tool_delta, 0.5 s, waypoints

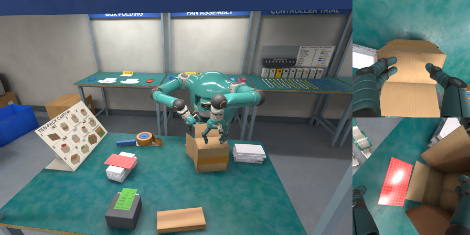R 141 655 1011, 54 82 -16, 41 -43 -80, 126, tips 0 -96 130, 12 95 133, -12 95 133. L 193 563 808, 1 99 10, -99 2 -10, 60, tips 0 39 146, 12 -37 147, -12 -38 146. Base. Camera 765, -1 46 89, 100 1 0

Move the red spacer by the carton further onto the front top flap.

R492488521534496440500t500500500i500500500m500500500 L500500500500500500501t500500500i500499500m500500500 B500500500
